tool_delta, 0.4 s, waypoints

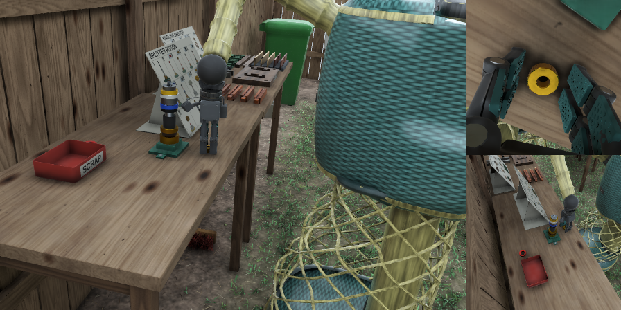R -45 483 1173, -1 100 0, 0 0 100, 50. Base. Camera 1304, 2 40 92, 100 -6 0

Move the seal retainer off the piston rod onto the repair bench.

R503501483500506499530 B500500500
